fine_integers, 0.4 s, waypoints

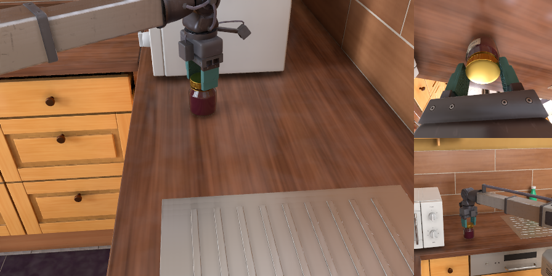R 712 406 1007, 0 0 -100, 46 -89 0, 55. Camera 672 -402 1431, 5 80 -59, 100 -7 -1
71171,40597,100742,30516,7367,27,5472

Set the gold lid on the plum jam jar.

71279,40566,100748,30839,5868,17,6772
